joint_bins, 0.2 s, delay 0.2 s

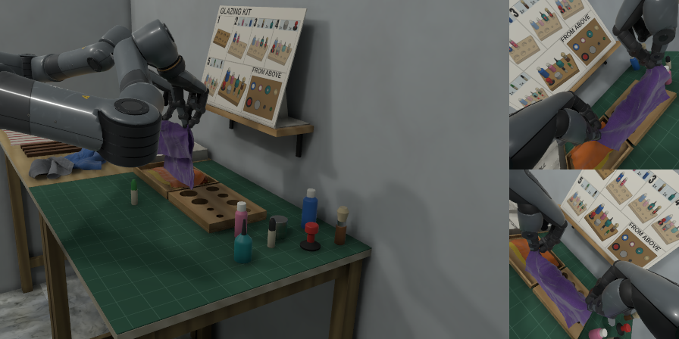R joints 58 55 -45 123 53 -87 58, 567 -83 269, -1 0 -100, 98 21 -1, 0, tips 15 41 124, 23 47 123, 6 50 124, -14 43 56. L joints 57 55 -48 122 50 -84 58, 572 84 245, 0 1 -100, -98 21 0, 0, tips 16 -43 124, 24 -57 124, 6 -55 126, -14 -43 56. Torso joints 650. Base. Camera 49 -1109 531, 55 77 -32, 82 -57 5

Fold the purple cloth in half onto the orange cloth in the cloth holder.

138 111 119 114 122 126 132 0 128 128 128 128 128 128 128 128 128 128 128 128 120 139 136 125 135 137 115 0 128 128 128 128 128 128 128 128 128 128 128 128 128 128 128 128
